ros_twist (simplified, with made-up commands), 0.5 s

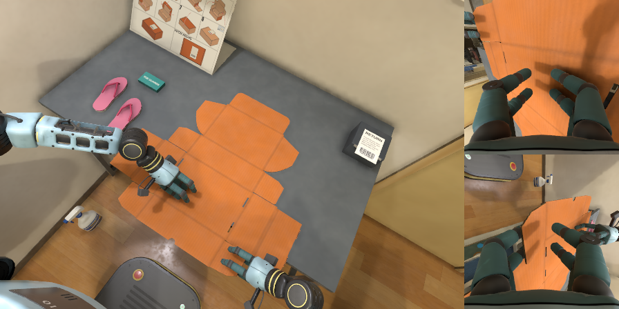R 357 -177 795, -1 73 -68, -1 68 73, 30, tips 19 -23 131, 19 23 131, -19 23 131, -19 -23 131. L 443 49 789, 1 -67 -74, -1 74 -67, 28, tips 18 21 131, 19 -23 131, -19 -23 131, -19 21 130. Base. Camera 273 -131 1564, 42 15 -90, 52 -85 11

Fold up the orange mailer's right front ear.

right_twist: {linear: {x: -0.001, y: 0.150, z: 0.054}, angular: {x: -0.13, y: -0.01, z: 0.00}}
right_gripper: {position: 0.030}
right_thumb: {thumb_x: 0.000, thumb_y: 0.000, thumb_z: 0.000}
right_index: {index_x: 0.000, index_y: 0.000, index_z: 0.000}
right_middle: {middle_x: 0.000, middle_y: 0.000, middle_z: 0.000}
right_ring: {ring_x: 0.000, ring_y: 0.000, ring_z: 0.000}
left_twist: {linear: {x: 0.001, y: 0.000, z: -0.001}, angular: {x: 0.00, y: 0.00, z: 0.00}}
left_gripper: {position: 0.032}
left_thumb: {thumb_x: 0.000, thumb_y: 0.004, thumb_z: 0.000}
left_index: {index_x: 0.000, index_y: 0.000, index_z: 0.000}
left_middle: {middle_x: 0.000, middle_y: 0.000, middle_z: 0.000}
left_ring: {ring_x: 0.000, ring_y: 0.004, ring_z: 0.000}
cmd_vel: {linear: {x: 0.000, y: 0.000}, angular: {z: 0.000}}
